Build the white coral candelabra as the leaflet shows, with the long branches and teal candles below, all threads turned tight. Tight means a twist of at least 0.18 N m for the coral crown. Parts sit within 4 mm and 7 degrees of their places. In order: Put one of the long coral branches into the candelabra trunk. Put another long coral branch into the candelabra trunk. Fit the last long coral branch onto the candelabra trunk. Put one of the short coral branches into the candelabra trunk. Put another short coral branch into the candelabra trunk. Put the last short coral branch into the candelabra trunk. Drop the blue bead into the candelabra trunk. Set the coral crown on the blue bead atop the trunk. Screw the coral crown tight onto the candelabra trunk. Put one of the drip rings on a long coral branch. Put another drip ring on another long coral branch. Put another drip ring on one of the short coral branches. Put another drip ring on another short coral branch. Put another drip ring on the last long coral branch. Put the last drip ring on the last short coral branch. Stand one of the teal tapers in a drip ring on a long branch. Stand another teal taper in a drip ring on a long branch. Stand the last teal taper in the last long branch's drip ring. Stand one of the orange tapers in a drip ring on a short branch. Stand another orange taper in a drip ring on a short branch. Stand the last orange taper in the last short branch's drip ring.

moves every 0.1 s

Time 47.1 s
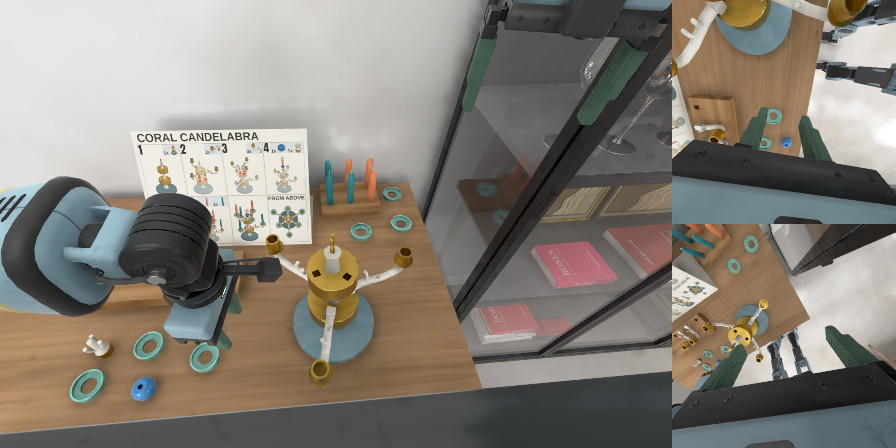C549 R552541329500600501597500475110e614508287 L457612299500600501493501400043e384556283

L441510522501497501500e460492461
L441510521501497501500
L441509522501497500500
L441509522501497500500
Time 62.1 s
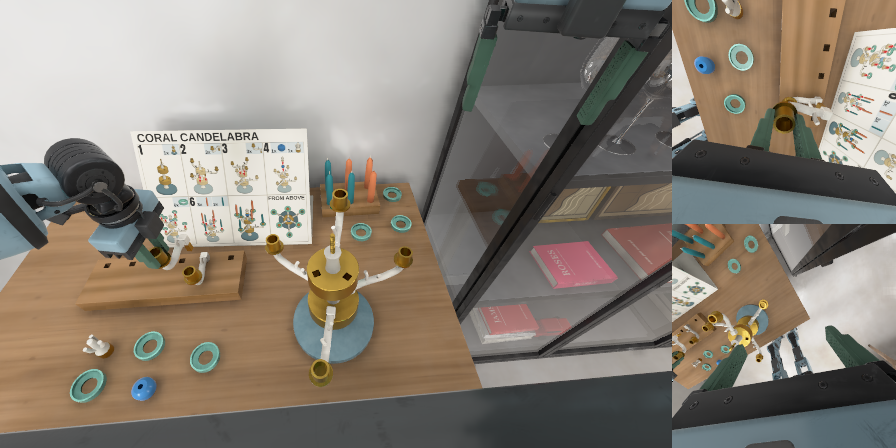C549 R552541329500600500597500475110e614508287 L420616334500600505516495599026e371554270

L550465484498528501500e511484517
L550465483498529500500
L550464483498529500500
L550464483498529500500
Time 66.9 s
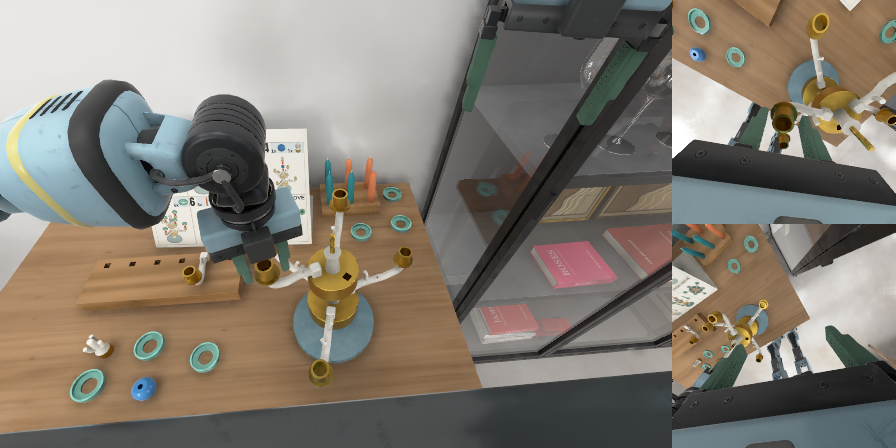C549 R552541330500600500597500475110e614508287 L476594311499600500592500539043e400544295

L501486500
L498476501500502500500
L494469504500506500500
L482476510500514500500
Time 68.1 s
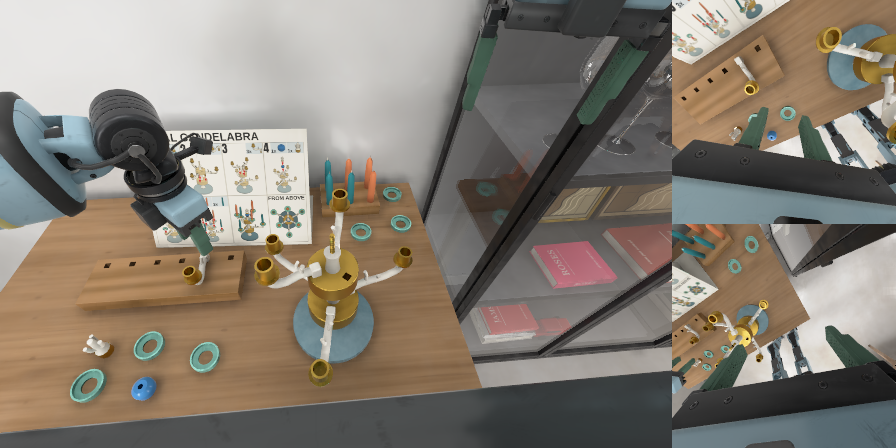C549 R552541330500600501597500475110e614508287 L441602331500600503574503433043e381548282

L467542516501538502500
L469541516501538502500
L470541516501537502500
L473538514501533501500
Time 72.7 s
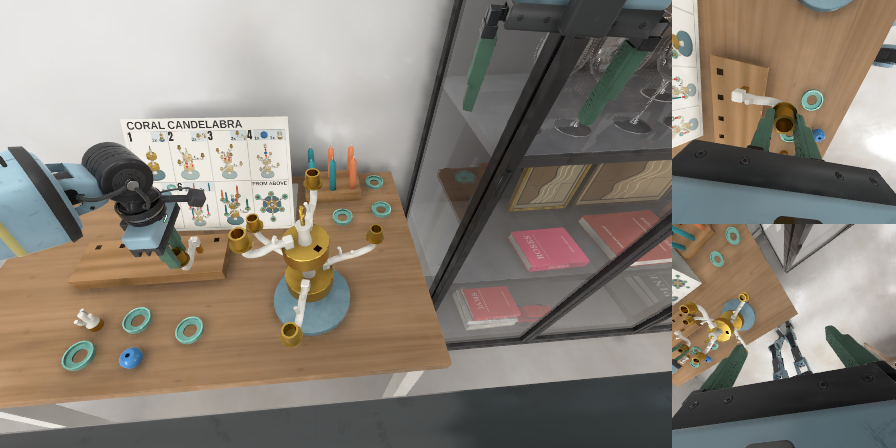C549 R552541330500600501597500475110e611508290 L422623339500600500507500400026e375556279

B474481500
B486490500
hold
hold
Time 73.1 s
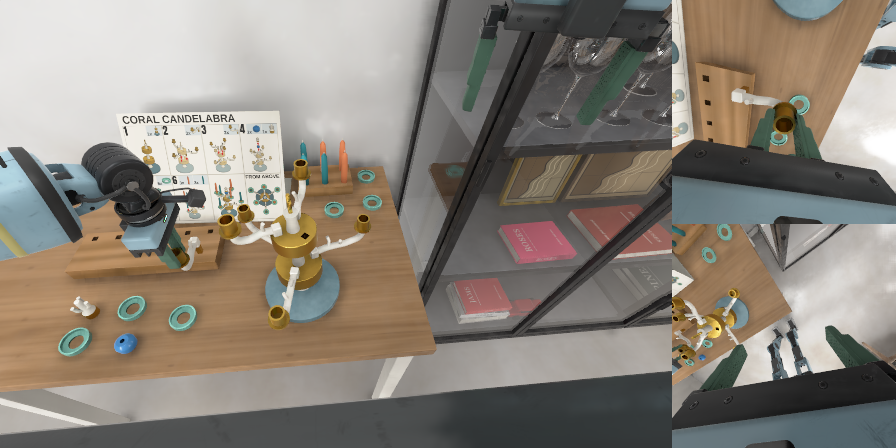C549 R552541329500600501597500475110e613508287 L422623339500600500507500400026e377556277

hold
hold
hold
hold
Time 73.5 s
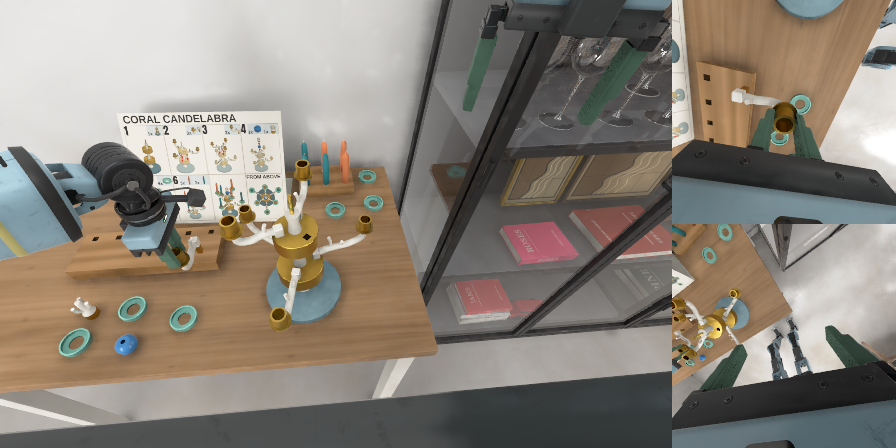C549 R552541329500600501597500475110e613508288 L423623339501600500507500400026e377556277

hold
L500499499
L504493491500498500500
L509486482500496500500
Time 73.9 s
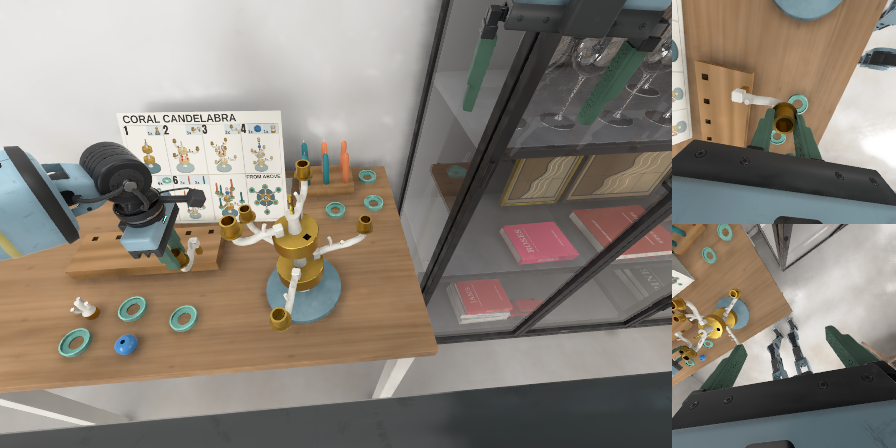C549 R552541329500600500597500475110e614508287 L424621336501600500509500400026e376555276

L515477470500493500500
L520471460500490500500
L523466453500489500500
L525464450499488500500
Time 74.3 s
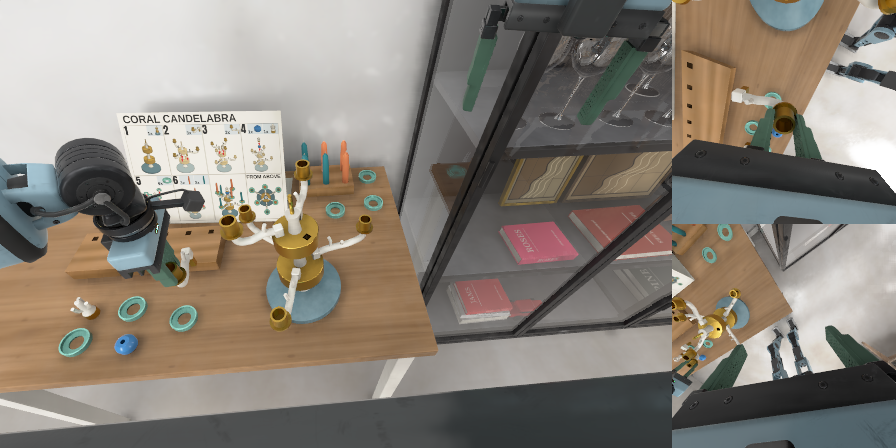C549 R552541329500600500597500475110e614508287 L432609319500600501523501403026e371551271

L526463449499488500500
L527462450499488500500e498483499
L532462454499486500500e504481508
L539463461499485500500e515481521
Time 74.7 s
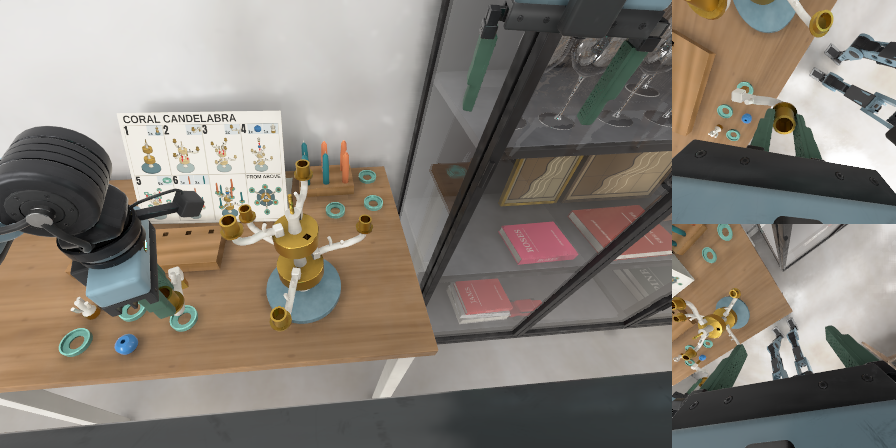C549 R552541330500600500597500475110e614509288 L444593298500600501541501409026e371545271

L549466476499484500500e531481537
L556471492499483500500e544481546
L560479511499483500500e553484546
L559487527500485500500e556489540
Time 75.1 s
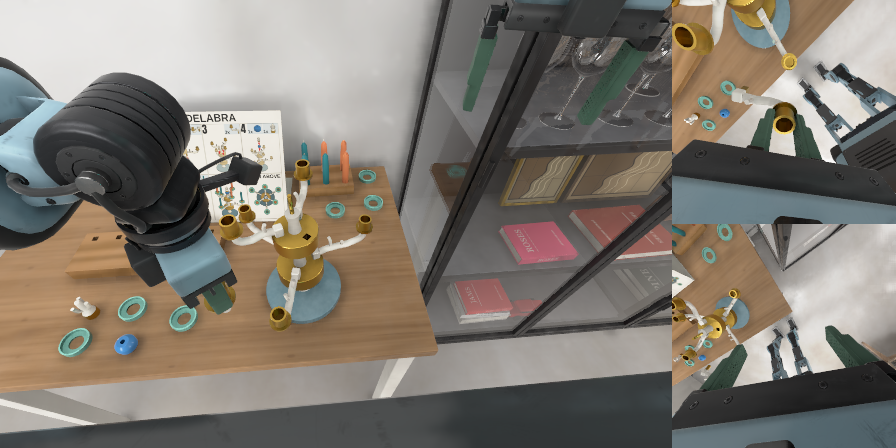C549 R552541330500600501597500475110e613509288 L468582297499600500562500422026e388537288

L556494536500486499500e555493533
L554499541500487499500e554496527
L551500543500488500500
L549499543501489500500
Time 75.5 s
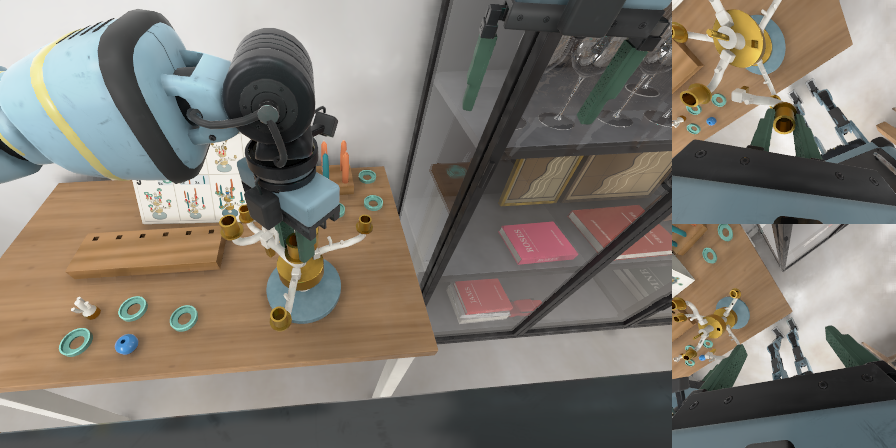C549 R552541330500600501597500475110e614508287 L491581314500600499576500435026e412535300

L540505538501492500500
L530509532501495500500
L519510524
L511508517
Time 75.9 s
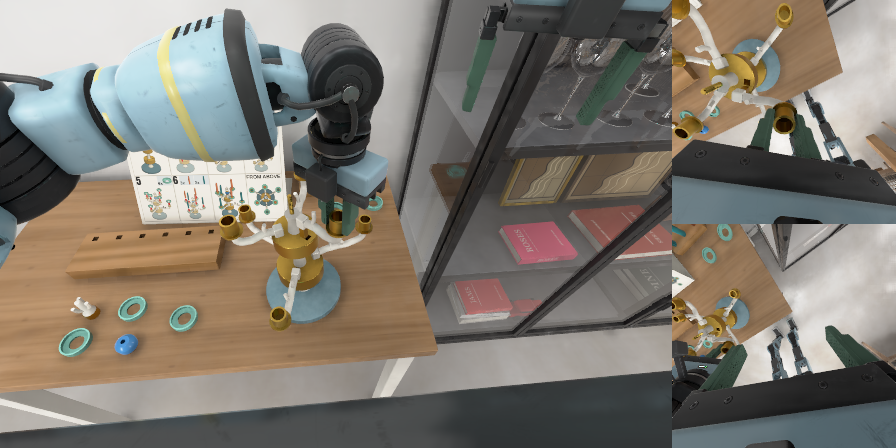C549 R552542330500600500597500475110e613508287 L503584326499600499580500440026e428536303

L504505509
hold
hold
hold
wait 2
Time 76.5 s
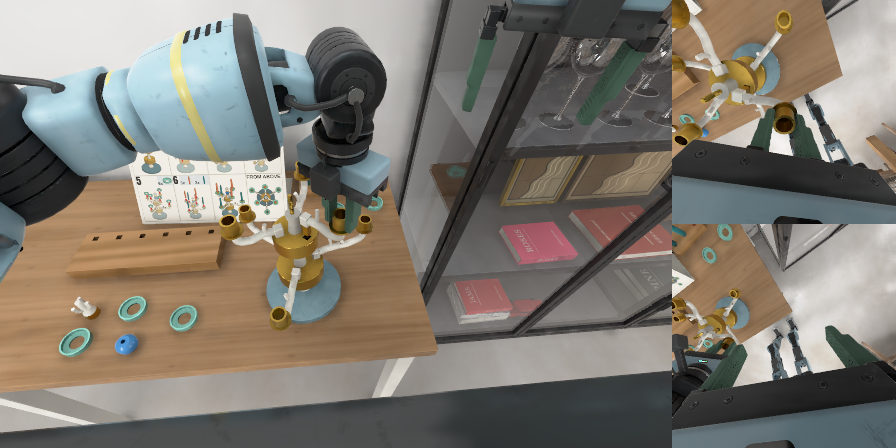C549 R552542330500600500597500475110e614508287 L503585327500600500580500439026e430536304

L499502500
L498503500500500499500
L498504500
L499503500
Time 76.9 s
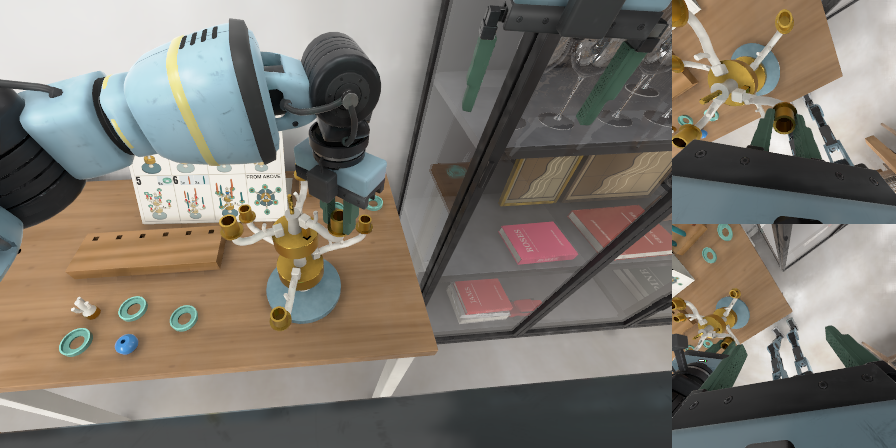C549 R552542330500600500597500475110e614509287 L503586327501600500580499440026e428537304

L500504500
L501504500
L501503499
L500503499
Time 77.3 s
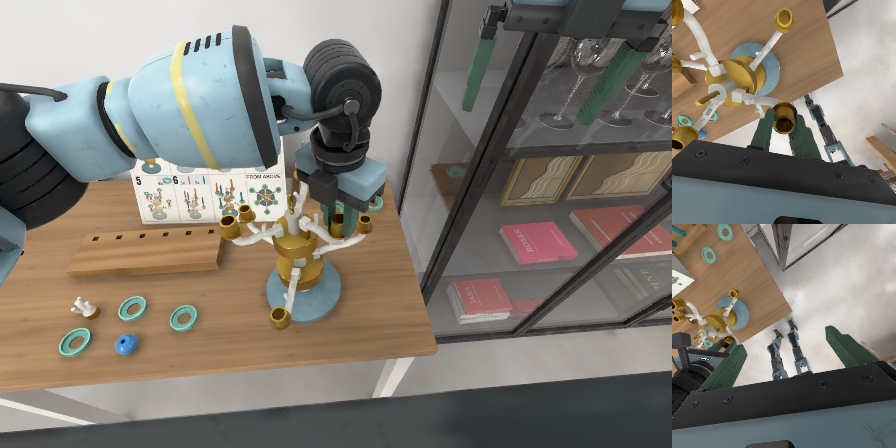C549 R552542330500600500597500475110e614509288 L503588327501600500580499439026e429538304

L500505500
L500505501
L500505500
L500505500
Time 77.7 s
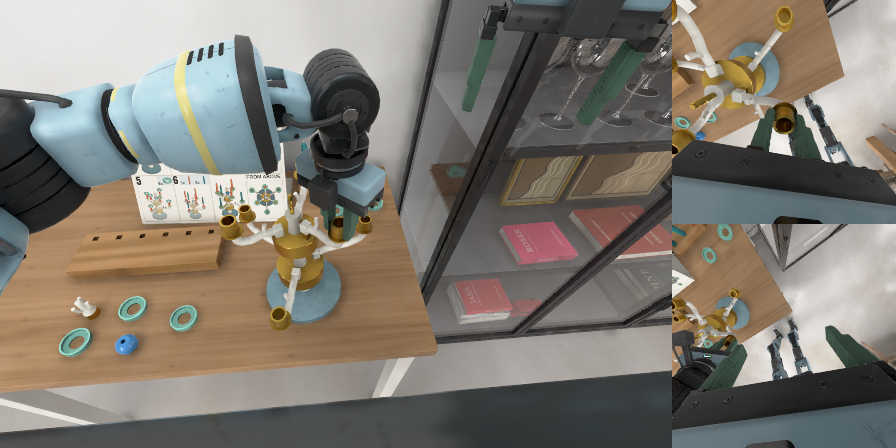C549 R552542330500600500597500475110e614509287 L503590327501600500580499439026e428539304

L500505500
L500505500
L500505500
L500506500
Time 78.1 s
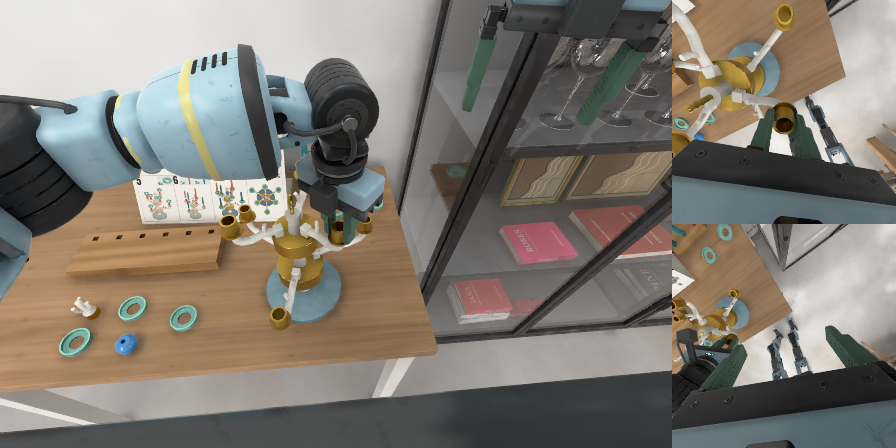C549 R552542330500600500597500475110e614509287 L503592327501600500580499439026e428540304

L500506500
L500505500
hold
hold
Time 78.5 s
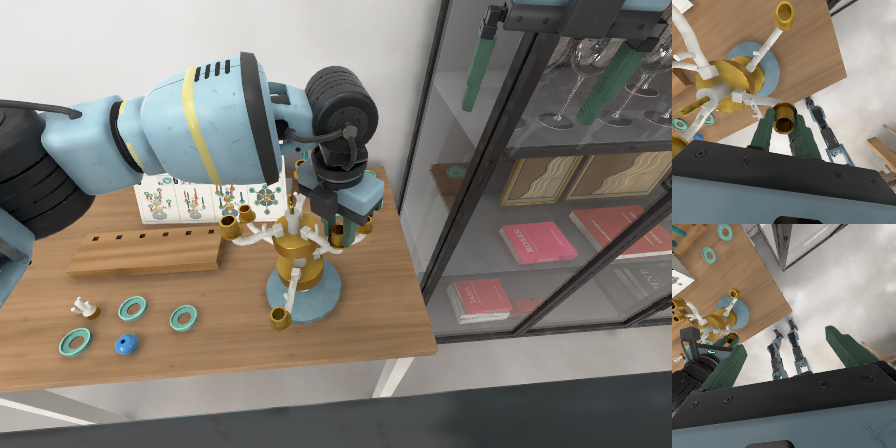C549 R552542330500600501597500475110e614508288 L503594327501600500580499439026e428541304

L500501500500500500531
hold
L500500500
hold
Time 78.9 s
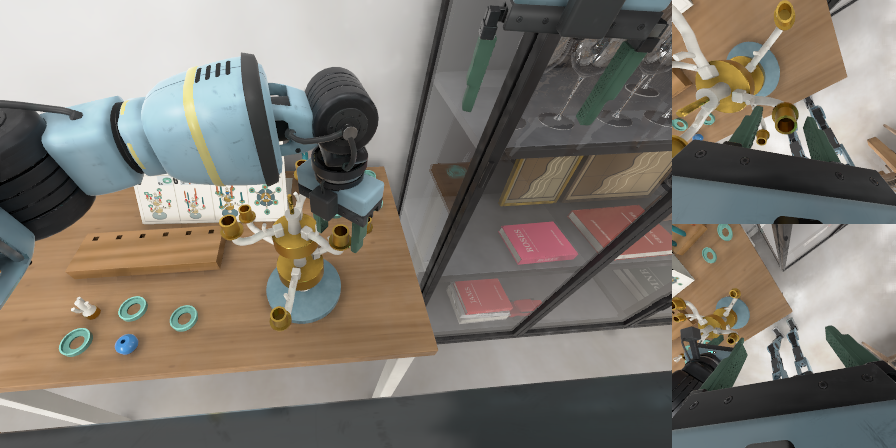C549 R552542330500600500597500475110e614508287 L503594327501600500580499439057e428542304

L500498500
L500491500
L499482500
L496472498
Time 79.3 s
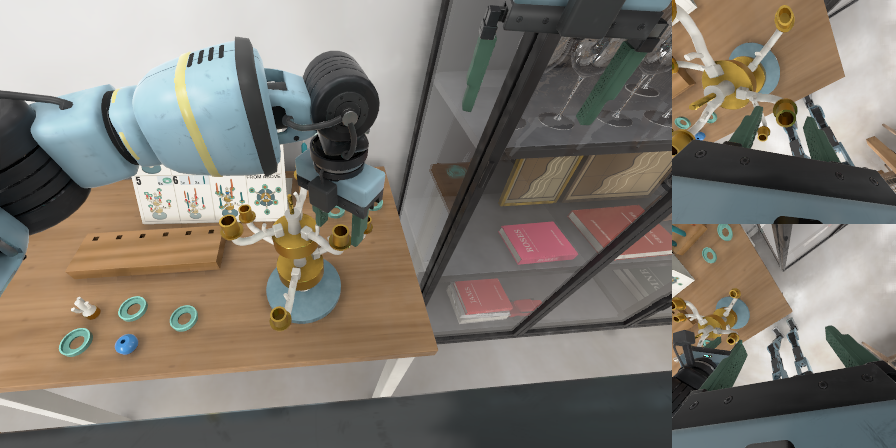C549 R552542330500600500597500475110e614509287 L502589327501600500580499439057e428540304

L489470495
L472487488
L454509480
L445522476
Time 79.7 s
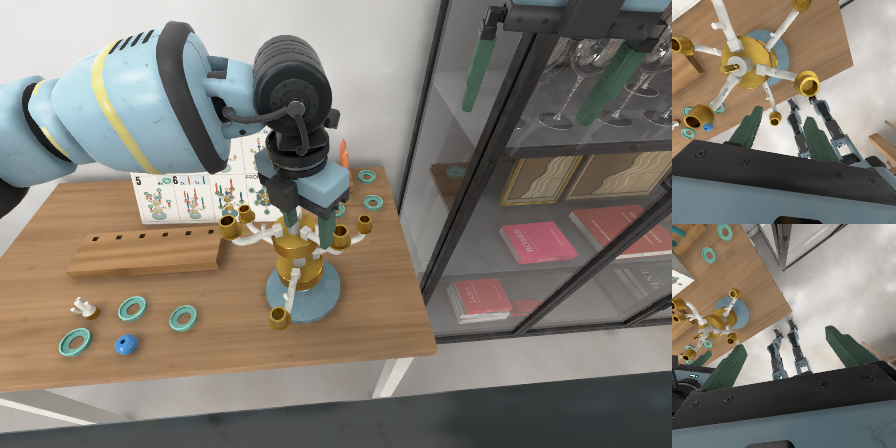C549 R552542330500600500597500475110e613509288 L488586321501600500580500439057e416537301

L445526476
L445528476
L446528477
L445529480e451512467
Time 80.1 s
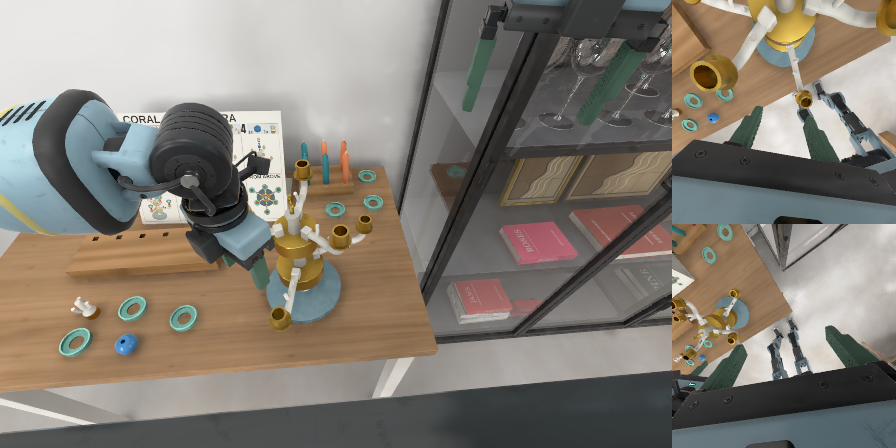C549 R552542330500600501597500475110e614509287 L465598311501600500580500439057e392544291

L444531483e453511463
L444532487e457512460
L445532490e462512457
L445533493e467510457
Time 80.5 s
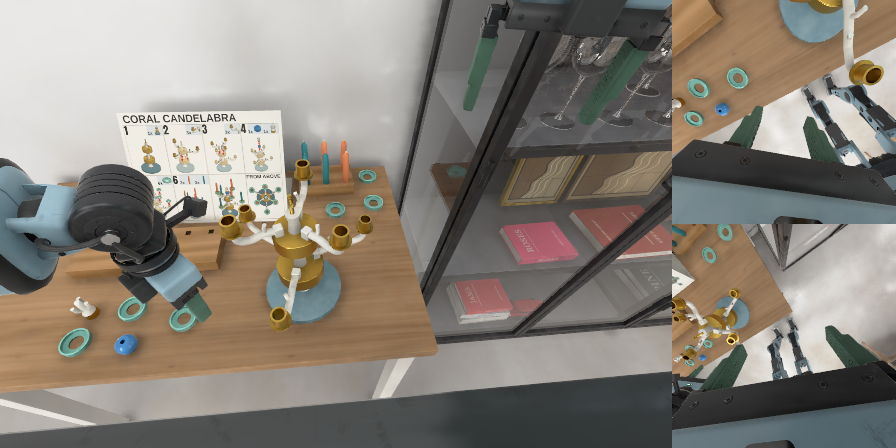C549 R552541329500600501597500475110e614509287 L441611307501600500580499439057e373549274

L445534496500501501500e472508458
L445536499e478508462
L445534502e482505465
L445536503e487505471
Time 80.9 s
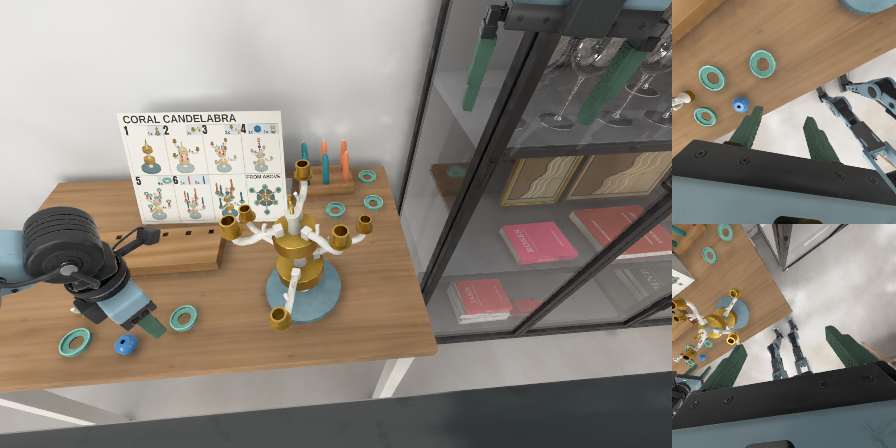C549 R552541330500600501597500475110e614508287 L420625307500600500579500439057e363552257

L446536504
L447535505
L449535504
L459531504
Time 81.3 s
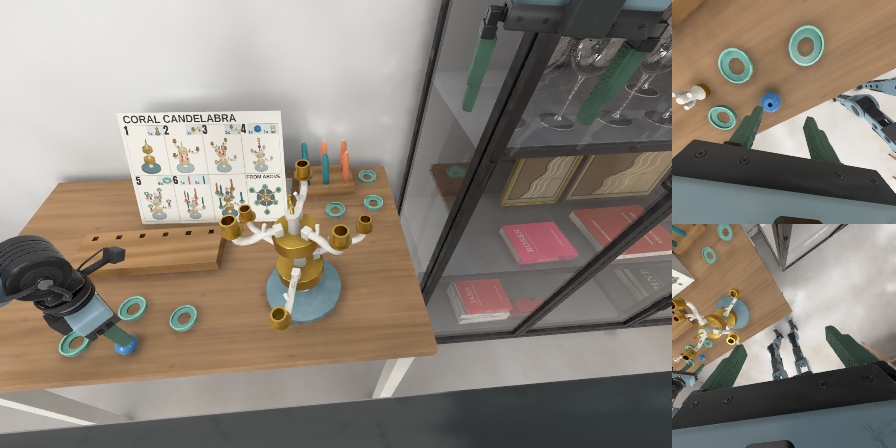C549 R552542330500600500597500475110e614509287 L395642309500600499579499439057e360555248

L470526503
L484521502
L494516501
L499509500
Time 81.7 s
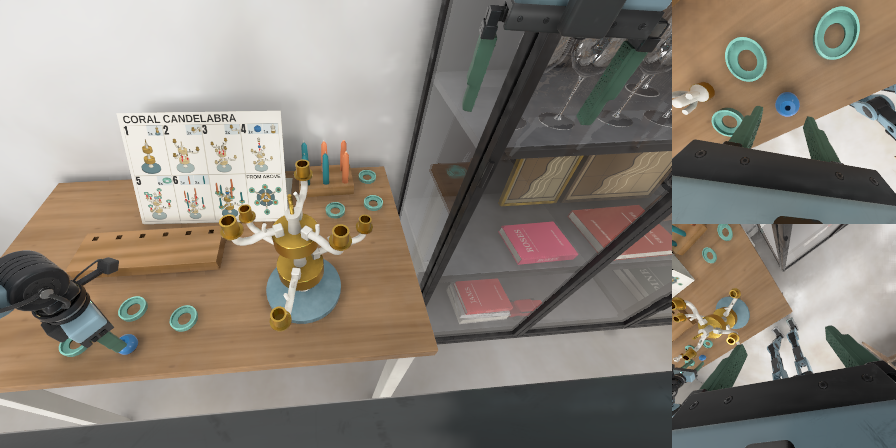C549 R552541330500600500597500475110e614508287 L389650310500600500579499439057e360557248

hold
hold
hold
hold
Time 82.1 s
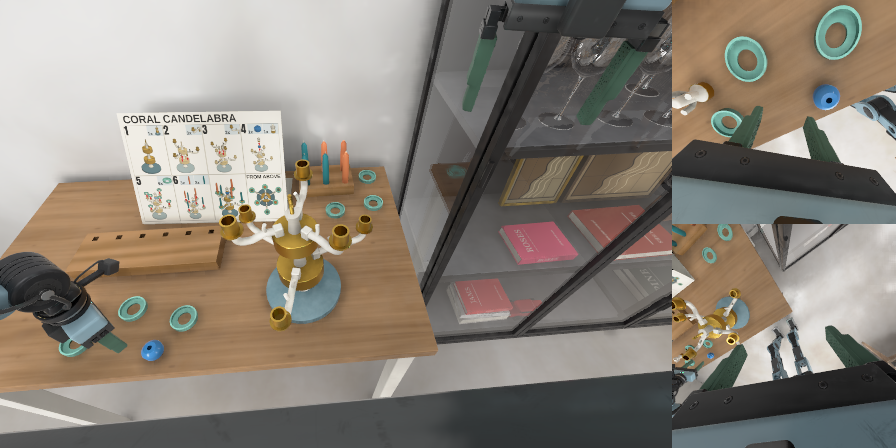C549 R552541330500600501597500475110e614508287 L389651310500600500579500439057e360558248

hold
hold
hold
L511501498
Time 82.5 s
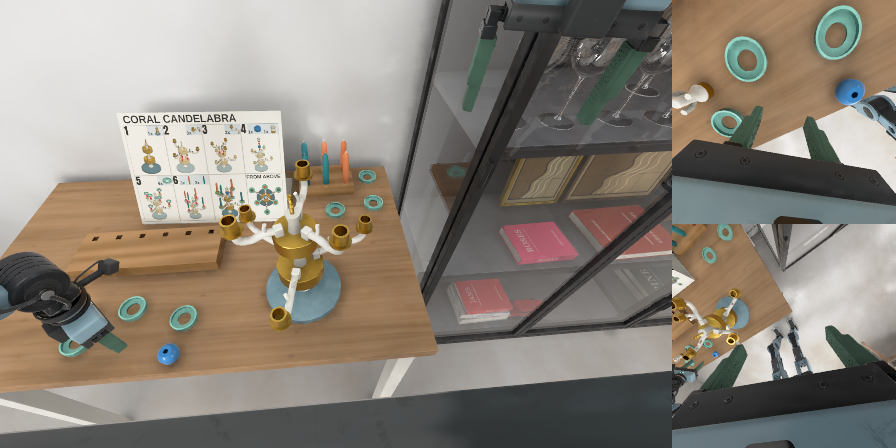C549 R552541330500600500597500475110e614508287 L389651310500600500579500439057e360558248

L523501496
L532501494500500501500
L535501494e505502512
L528501495
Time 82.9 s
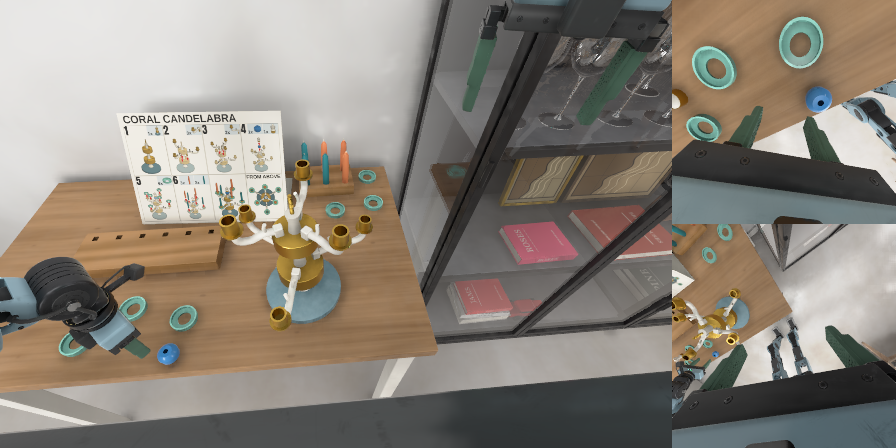C549 R552541330500600500597500475110e614508287 L403651307499600500579501439057e362559252

L518501497
L509501498
hold
L501500500
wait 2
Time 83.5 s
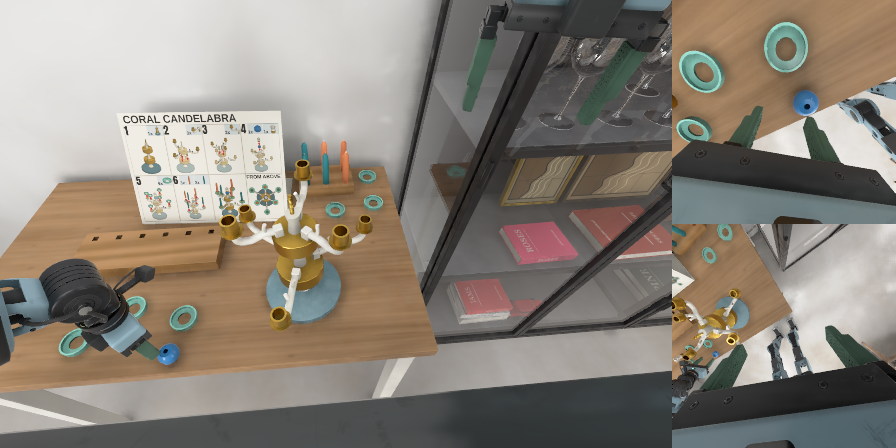C549 R552541330500600500597500475110e614508287 L406651306499600500579500439057e363560254

L510499498
L520499496
L522499495500500499500
L516500496
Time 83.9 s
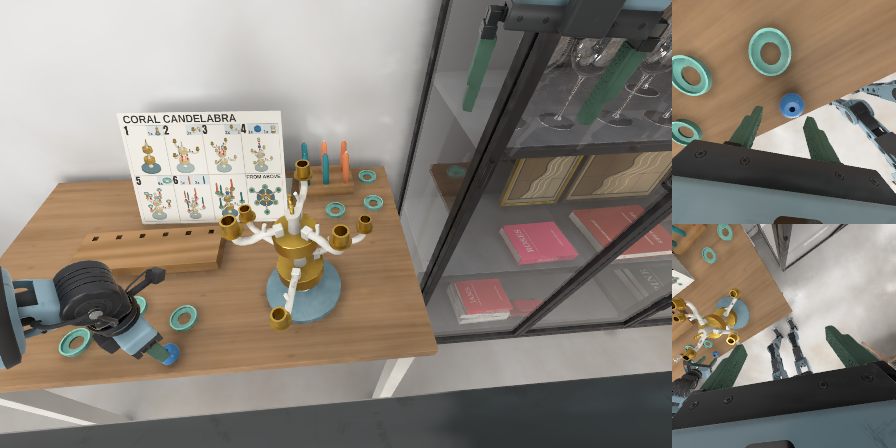C549 R552542330500600500597500475110e614508287 L412651305500600500579500439057e364561256

L509500498
hold
hold
L500500500
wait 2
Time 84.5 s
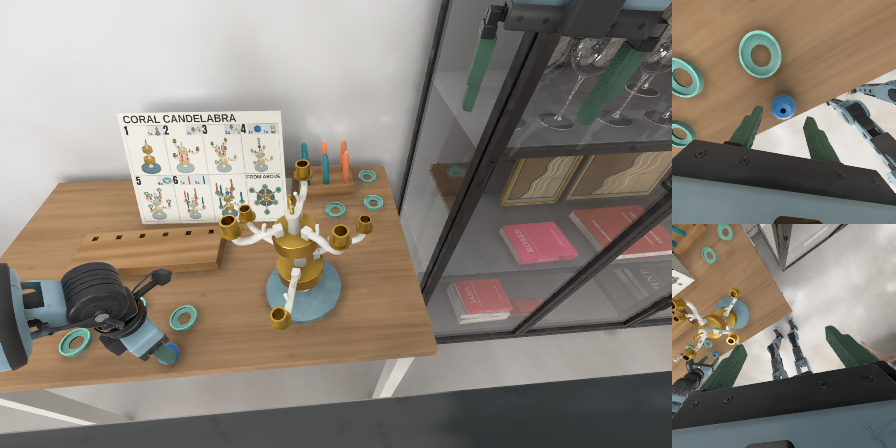C549 R552541330500600500597500475110e614508287 L415651304500600500579500439057e365562256

L500508500
L499516500
L499522499
L499523500501500500500
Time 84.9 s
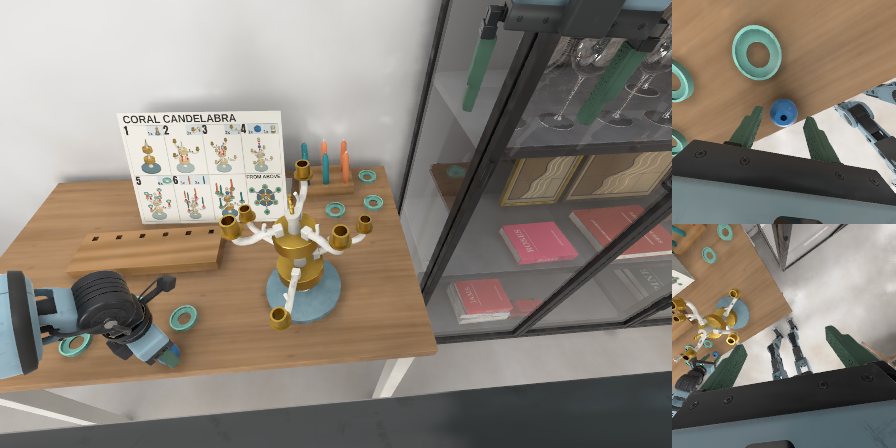C549 R552541330500600500597500475110e614508287 L415658304500600500579500439057e366564257

L500520500
L500514500
L500507500
hold
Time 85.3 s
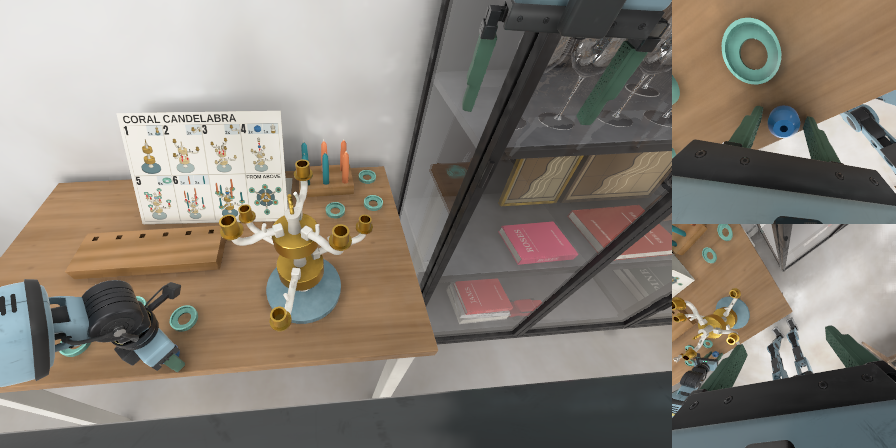C549 R552541330500600500597500475110e614508287 L415663304500600501579500439057e367567258

L500500500500500501500
hold
hold
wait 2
L499500500500500500476
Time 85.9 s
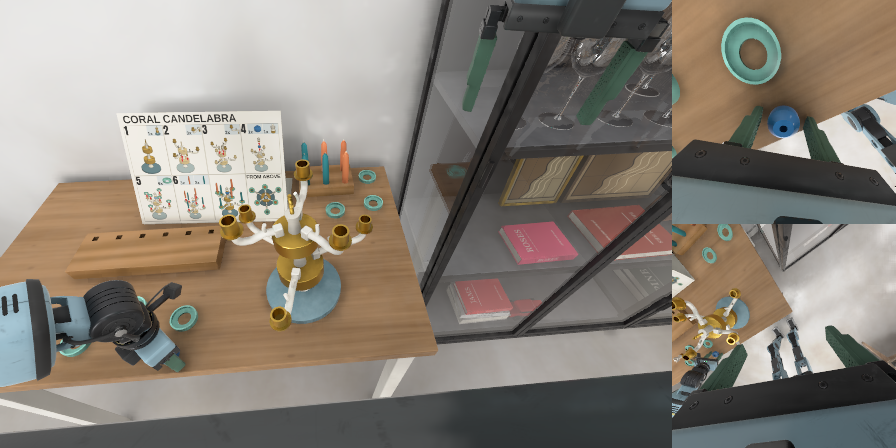C549 R552541330500600500597500475110e614508287 L415663304500600500579501439057e367567258

hold
L500500500
hold
hold
hold
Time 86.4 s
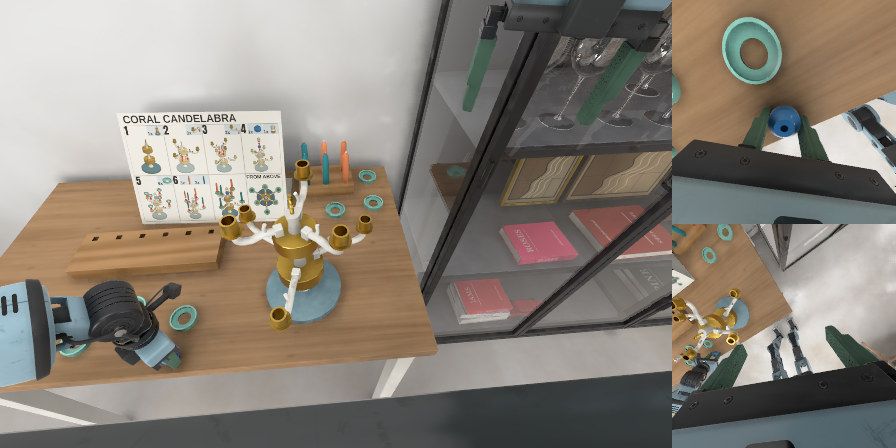C549 R552541330500600500597500475110e614508287 L415663304499600500579501439038e367567258

L500494500
L501483500e496489499
L505468501
L512454502
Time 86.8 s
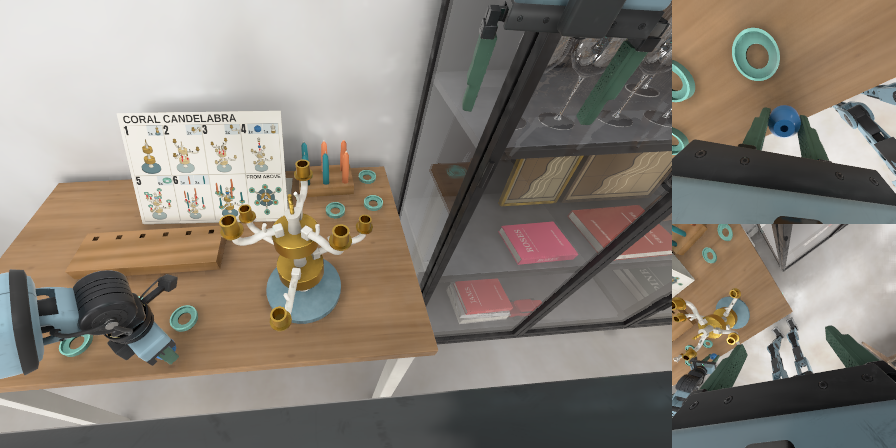C549 R552541330500600501597500475110e614508287 L416654305499600501579501439038e366564258

L520446504
L529443505
L533443505499500499500
L534443506e508481521
